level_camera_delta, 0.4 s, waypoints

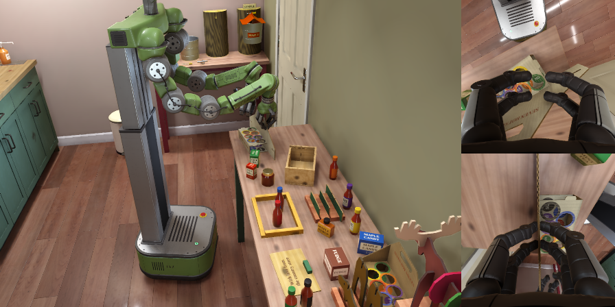R 141 922 1779, -5 98 17, -96 0 -28, 0, tips 18 -4 145, 18 8 145, -18 7 146, -18 -5 146. L 48 928 1921, -16 99 -5, 33 10 94, 19, tips 18 17 130, 18 -17 131, -18 -17 130, -18 17 131. Base. Camera 1879, -2 52 85, 100 4 0

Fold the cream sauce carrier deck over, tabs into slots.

R532501499500500500500t500528481i500461472m500458469r500539470 L553501541496574487501t500500501i500500500m500500500r500500500 B500500500
